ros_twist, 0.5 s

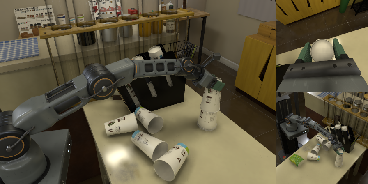R 820 222 1085, 85 9 -52, 10 -99 0, 60. Base. Camera 394 -539 1567, 10 84 -54, 99 -14 -3

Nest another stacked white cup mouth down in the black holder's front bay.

twist: {linear: {x: -0.057, y: 0.022, z: 0.180}, angular: {x: -0.02, y: -0.05, z: -0.02}}
gripper: {position: 0.058}
cmd_vel: {linear: {x: 0.000, y: 0.000}, angular: {z: 0.000}}
